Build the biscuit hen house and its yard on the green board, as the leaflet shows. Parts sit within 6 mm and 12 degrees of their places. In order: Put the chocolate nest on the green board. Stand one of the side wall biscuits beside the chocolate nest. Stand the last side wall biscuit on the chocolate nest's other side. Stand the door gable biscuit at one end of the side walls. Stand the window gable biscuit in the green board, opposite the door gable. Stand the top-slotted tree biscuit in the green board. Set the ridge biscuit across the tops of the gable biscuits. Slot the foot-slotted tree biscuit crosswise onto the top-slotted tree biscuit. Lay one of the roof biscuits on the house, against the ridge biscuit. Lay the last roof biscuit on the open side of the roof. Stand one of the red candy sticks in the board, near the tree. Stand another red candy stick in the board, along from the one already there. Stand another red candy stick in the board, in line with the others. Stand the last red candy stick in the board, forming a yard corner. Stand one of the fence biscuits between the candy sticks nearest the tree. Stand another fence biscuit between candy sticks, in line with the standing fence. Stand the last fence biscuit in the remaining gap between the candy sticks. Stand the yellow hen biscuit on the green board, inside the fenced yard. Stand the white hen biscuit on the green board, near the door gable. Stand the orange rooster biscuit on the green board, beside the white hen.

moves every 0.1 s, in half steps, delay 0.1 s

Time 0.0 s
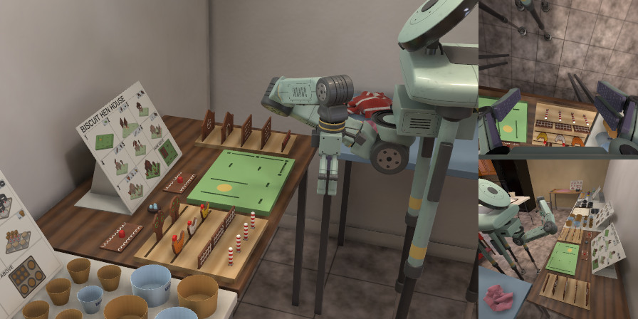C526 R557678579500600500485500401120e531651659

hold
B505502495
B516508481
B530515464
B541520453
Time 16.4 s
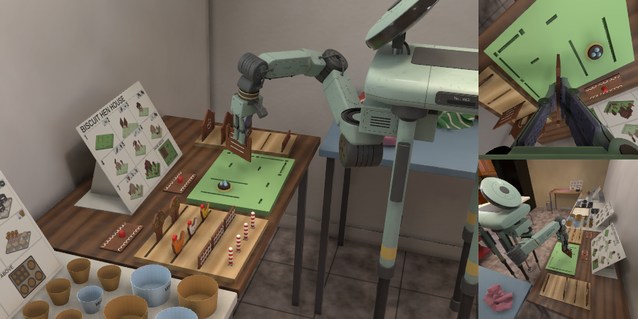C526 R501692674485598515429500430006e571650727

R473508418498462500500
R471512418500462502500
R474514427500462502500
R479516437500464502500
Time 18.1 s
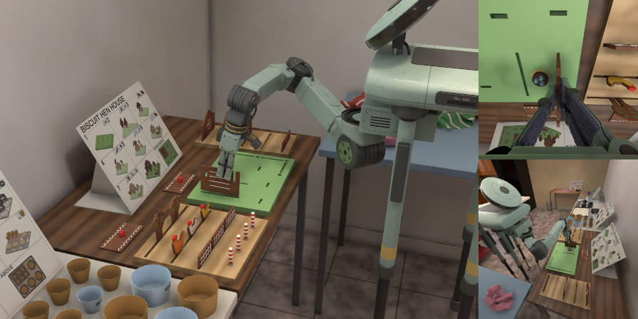C526 R490706643480598506471500404006e546654718

R500504500
R500506500
R502506500
R504506500
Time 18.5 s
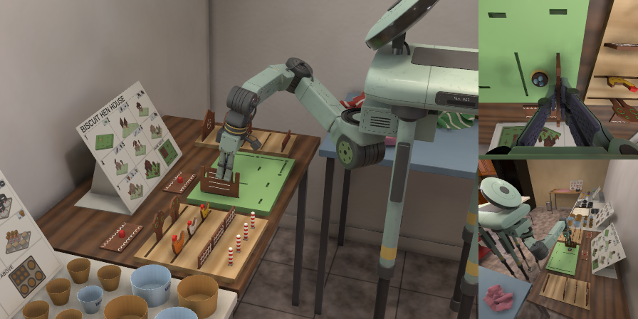C526 R490707643480598506471499404006e546655718

R502506500
R500508500
R498508500500498498500
R498506500498500496500
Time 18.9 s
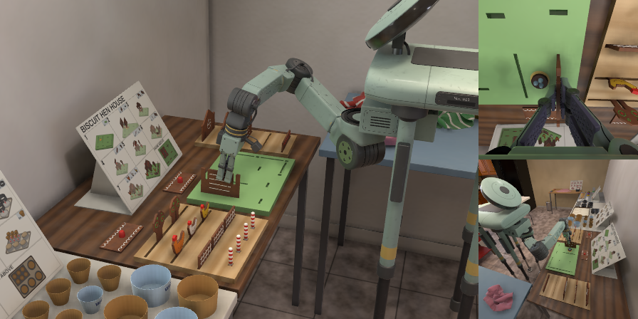C526 R490709643480598506471499404006e546656718

R496506502498500496500
R496506502498500496500
hold
hold
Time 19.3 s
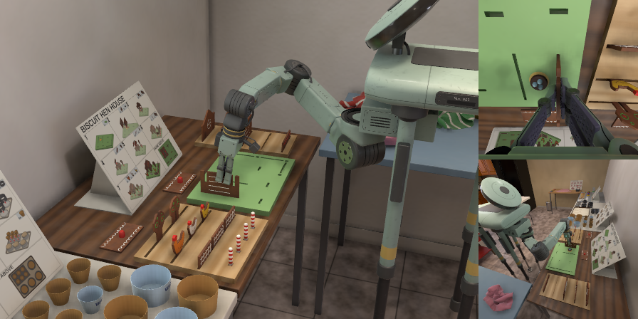C526 R489710643483598504471499404006e545657718

R500500500500500500504
hold
hold
hold
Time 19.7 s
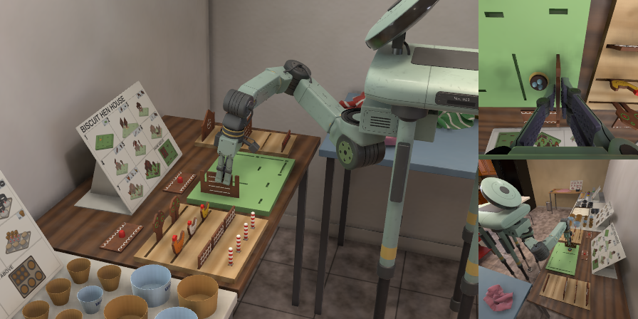C526 R489710643483598504471499404010e545657718

R500474500500500500503
R500446502500500500506
R501420506
R502406514500500498503
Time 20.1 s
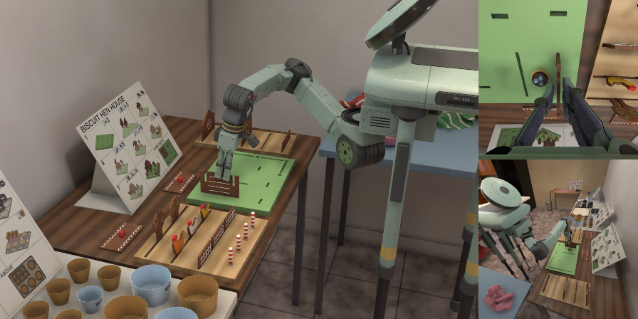C526 R489704643483598504471499404016e546654718

R504410531500504498500
R507428547500512500503
R508450555500524500500
R510470555500532500523
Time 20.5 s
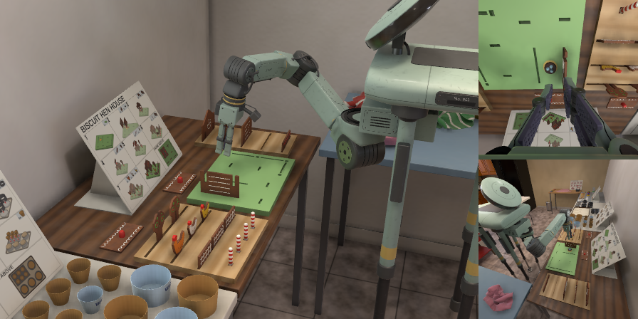C526 R491684651483598505466499406022e553647719

R511480564502538500500
R512486572502538498500
R513490580500538498500
R512496584500538500500
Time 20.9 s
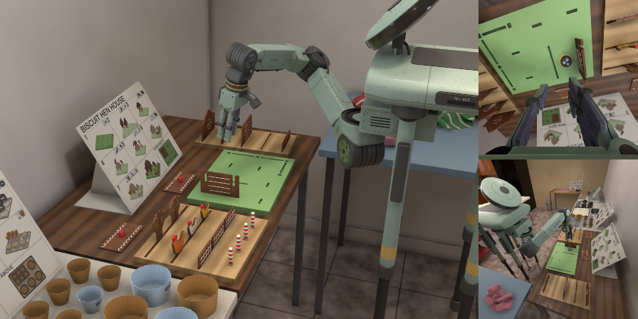C526 R493680663485598509444499417041e561646721

R514500586502538500500e556496517
R514502584502536500500
R514502586502538500500
R512506586500538500500
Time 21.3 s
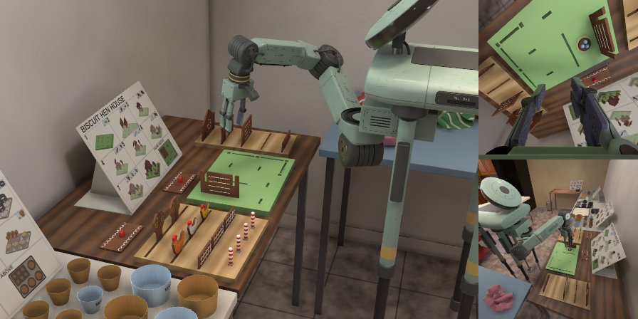C526 R496680684489598513421499439045e575646726

R512508586500538500500
R514510584500536498500
R514512584502536498500
R514514584502538500500
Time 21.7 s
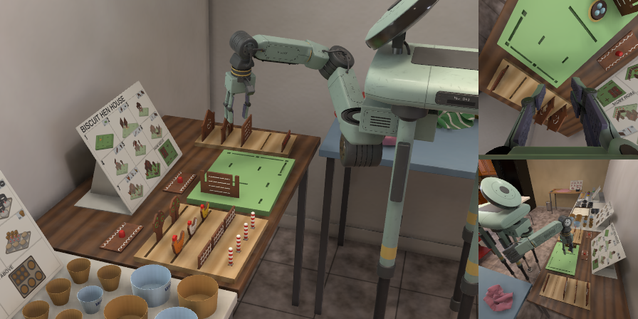C526 R499682703494599515407500463045e583648728

R514516584502538500500
R512518584500536500500
R513520582500536500500
R514522584502538500500
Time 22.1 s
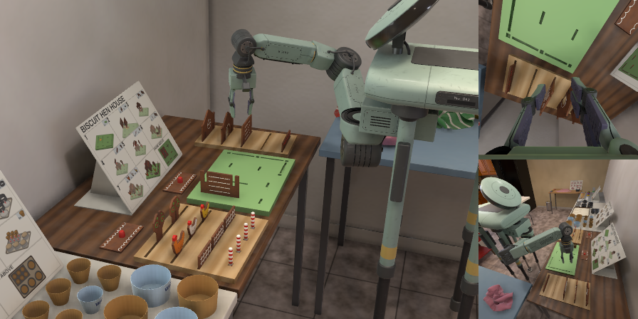C526 R502686721498599516400500491045e589650729

R513522576502538500500
R512522570502536500500
R509526559502532500500
R508532551502526500500
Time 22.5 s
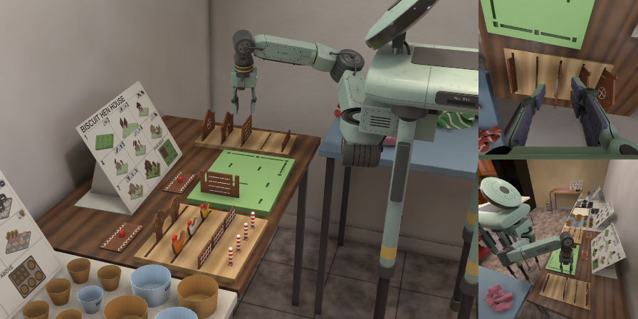C526 R505690738503599517402500519045e591652730

R505542541500514500500
R505548529
R502532514
R502510504502500500500
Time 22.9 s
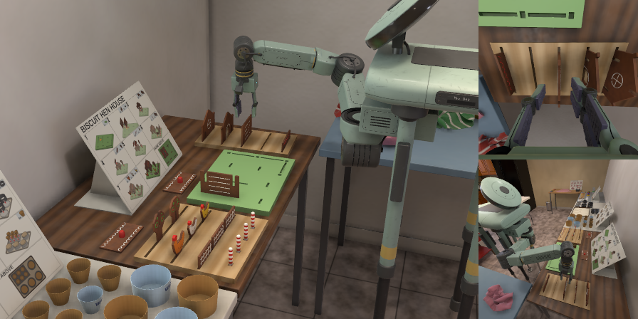C526 R506700745505599516404500528045e592656732

hold
hold
R498512500500500500497
R498524500
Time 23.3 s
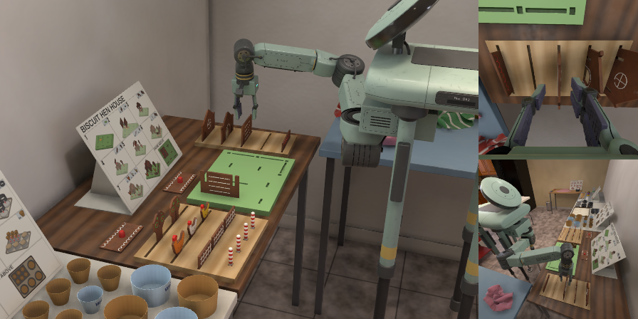C526 R506700746505598517404500528045e592656732

R498530500500500500494
R498530500500500500494
R498526500
R498524498500500500497
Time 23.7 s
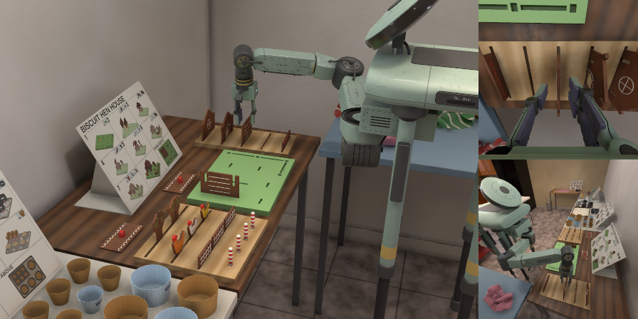C526 R506706746505598517404500528036e592659733

R500518500
R500514500
hold
hold
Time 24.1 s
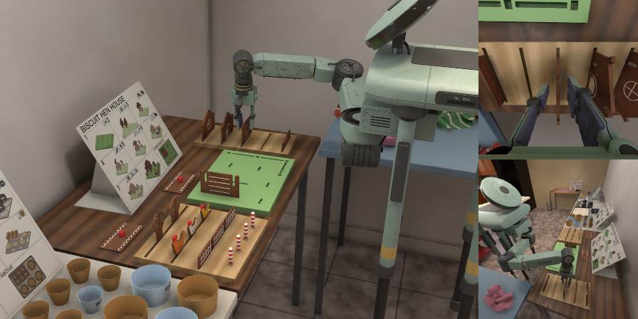C526 R506710745505598517404500528033e592660733

hold
R500500500500500500475
hold
hold
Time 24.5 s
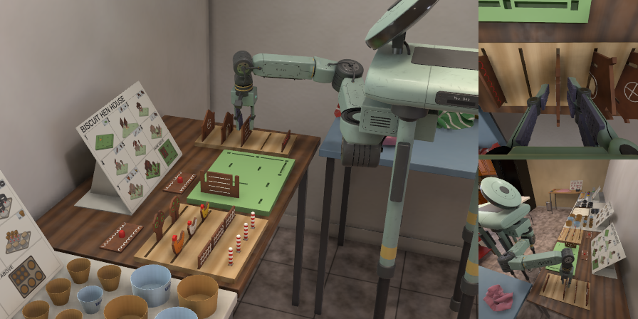C526 R506710745505598517404500528027e592660733

hold
hold
hold
hold
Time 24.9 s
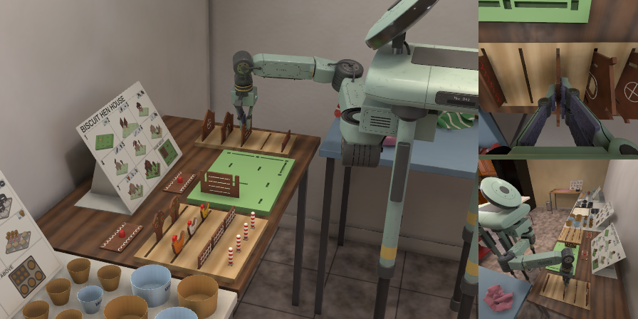C526 R506710745505598517404500528006e592660733

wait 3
R500478498
R499458492
R496450467500498500500
R495458443500494500500
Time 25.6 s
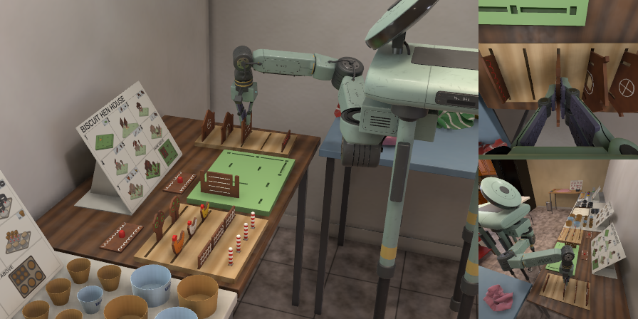C526 R505703742505598517404500528006e592657732

R494472445500482500500
R494486461500470500500
R496494465500464500500
R496496461500464500500
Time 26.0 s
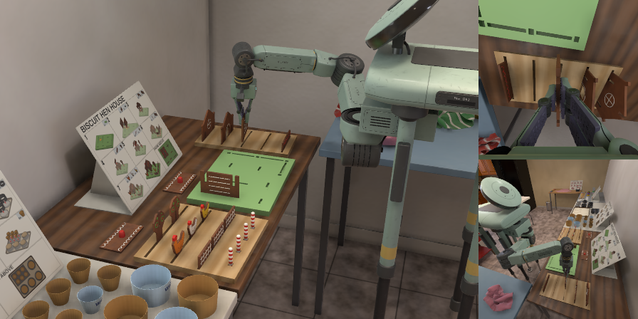C526 R504699732501598518400500509006e592655731

R495496453500464500500
R494498447500464500500
R493498439500464500500
R491498437502464500500
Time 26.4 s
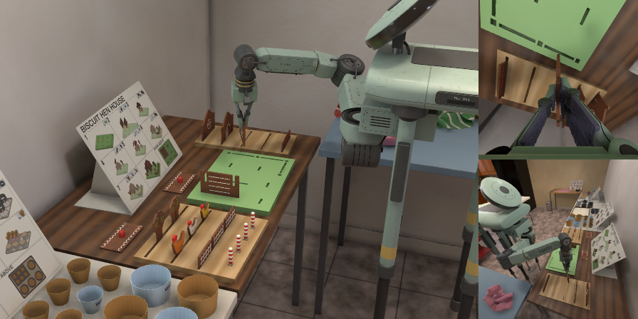C526 R503698721496598518402499482006e591656732

R494498435502464500500
R494498435500464500500
R494498435500464500500
R492498435500464500500
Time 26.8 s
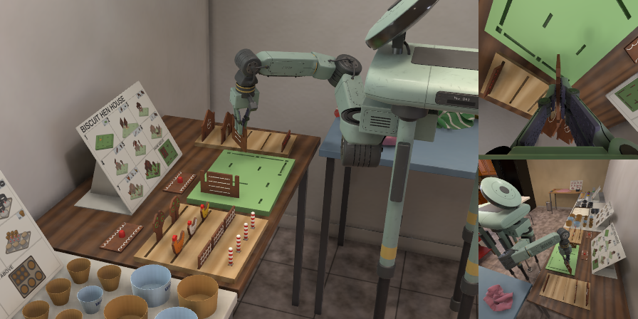C526 R502698709492598518409500459006e589656732

R492498435500464500500
R494498435500464500500
R494498435500464500500
R493498437500464500500
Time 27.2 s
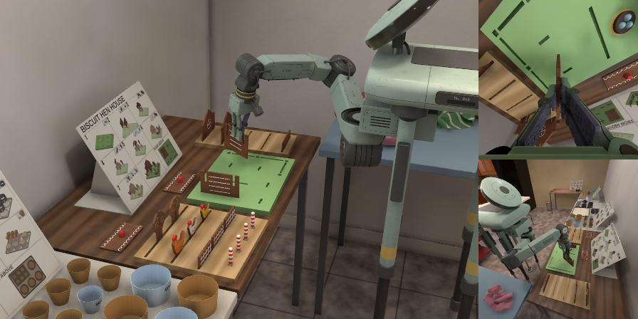C526 R500697692486598516426500433006e582656731

R493498439500464500500
R493498441500464500500
R494500451500466500500
R495500459500464502500
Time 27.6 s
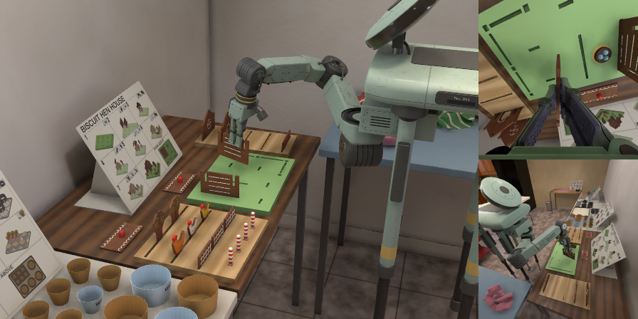C526 R499697681483598512444501417006e577657731

R496502465500464502500
R498504466500466500500
R496514451500476500500
R493524439500486500500
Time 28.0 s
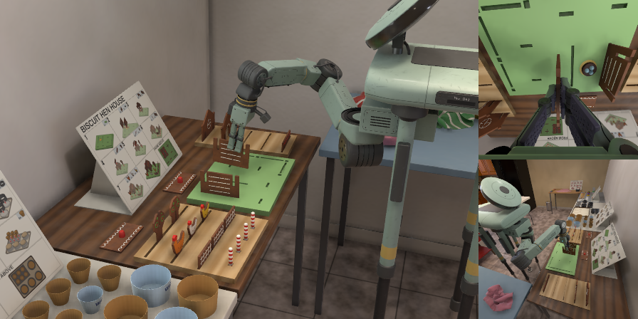C526 R497699671479598507468500405006e570660731

R495534453500494500500e471498493
R499538476e488504499
R501526492
hold
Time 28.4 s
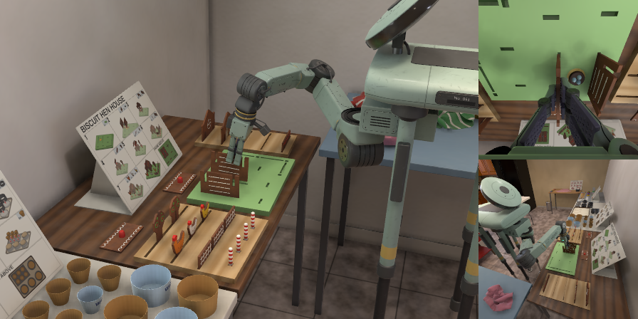C526 R497705664479598507470501405006e566660729

hold
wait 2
R498502500
R498504500500498500500
hold
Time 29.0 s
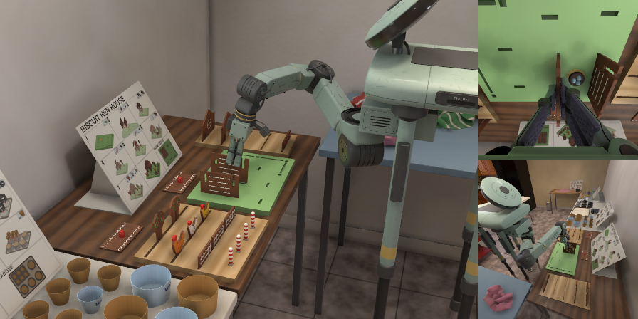C526 R497706664479598507470500405006e566660729

R500502502
R500504500
R500506500
R502506500
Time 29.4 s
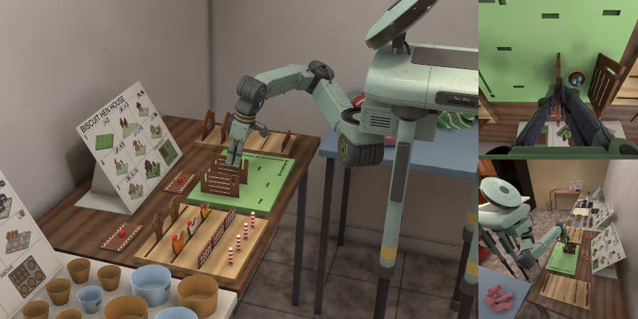C526 R497706664479598507471500404006e566661730

R502506500
R502506498
R500506500
R498506500498500498500
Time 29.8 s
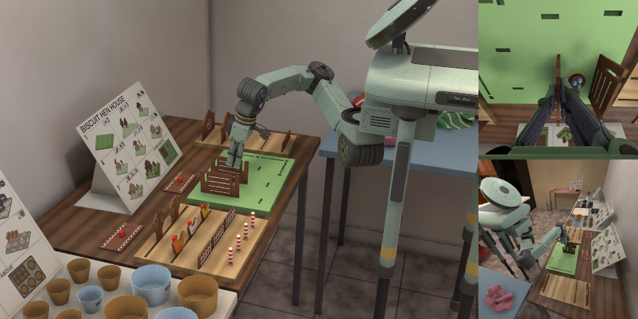C526 R497708664479598507471500404006e566661730

R496508502498500496500
R496508502499500494500
R498506502499500494500
R498502500
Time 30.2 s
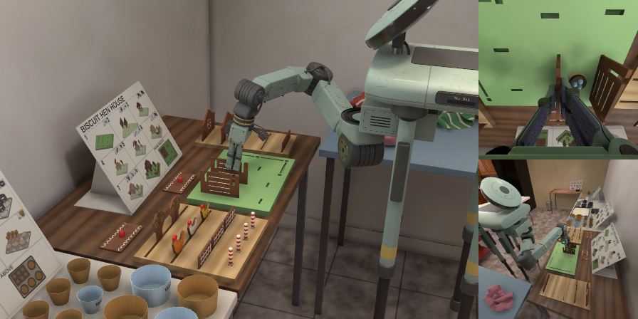C526 R496710665483598506471500404006e564662730

hold
hold
hold
R500502500500500500504
hold
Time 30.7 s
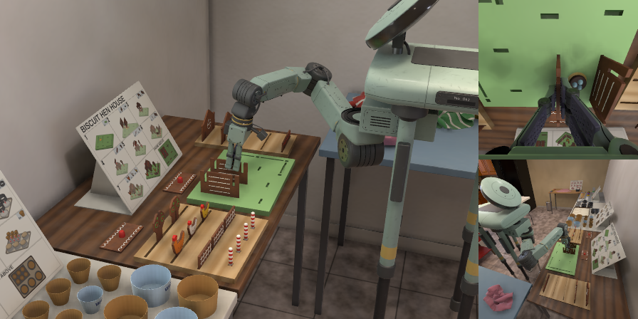C526 R496710665483598505471500404006e564662730

hold
hold
hold
hold
